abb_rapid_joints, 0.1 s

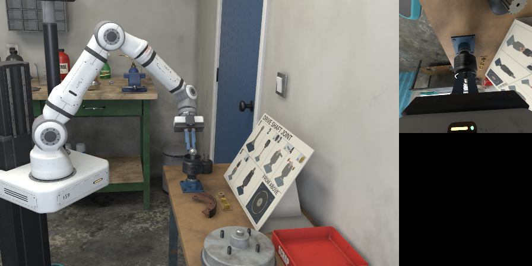R joints -52 28 106 -45 65 128, 472 296 144, 43 -50 -75, 76 65 0, 9. Torso joints 453. Camera 1177 -907 648, -46 83 -30, 87 50 4
MoveAbsJ [-52.1,27.9,105.5,-45.4,65.0,128.3], vmax, fine, tool0;
g_MoveTo 8.8;
Set_torso [452.8];

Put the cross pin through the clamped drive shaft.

MoveAbsJ [-51.4,27.8,105.7,-45.7,64.5,127.9], vmax, fine, tool0;
g_MoveTo 0.0;
